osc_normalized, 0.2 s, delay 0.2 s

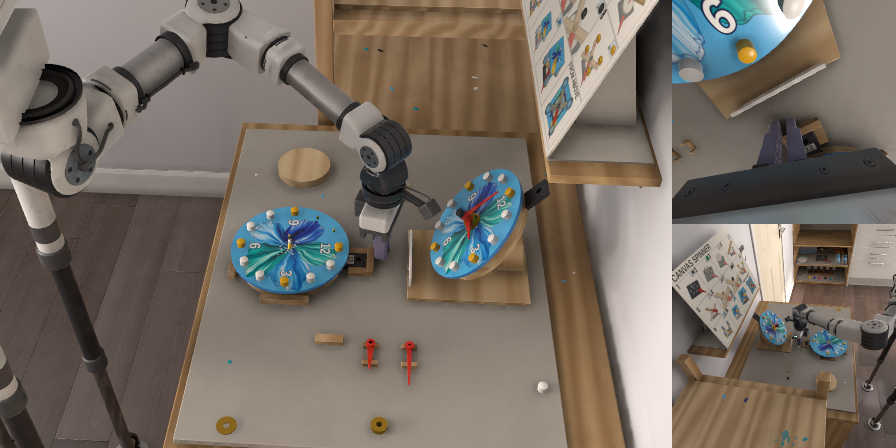R 716 80 35, 1 0 -100, -32 -95 0, 9. Base. Camera 659 -942 1089, -1 72 -70, 100 1 -1

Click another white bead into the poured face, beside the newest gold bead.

[-0.002, -0.002, 0.031, 0.000, 0.000, 0.000, 0.56, 0.000, 0.000, 0.000]
